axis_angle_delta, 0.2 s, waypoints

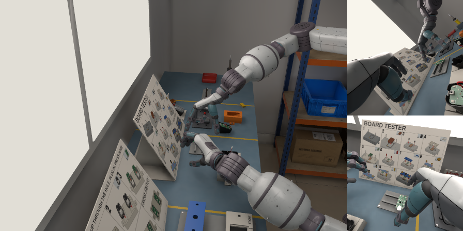R 803 -185 872, 2 42 -91, 100 -2 1, 78, tips 21 -8 153, 21 125 154, 8 54 93. L 829 30 889, 59 -40 -70, -40 61 -68, 57, tips 21 -19 153, 30 -97 155, 5 -97 154. Base. Camera 709 1095 1660, 15 -86 -49, -99 -17 0

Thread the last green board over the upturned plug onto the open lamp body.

right gripper: 8.5; thumb: 0.0 -0.6 -0.1; index: 0.0 0.4 -0.1; middle: 0.0 0.0 0.0
left gripper: 5.7; thumb: 0.0 0.0 0.0; index: 0.0 0.0 0.0; middle: 0.0 0.0 0.1
base: 0.0 0.0 0.0
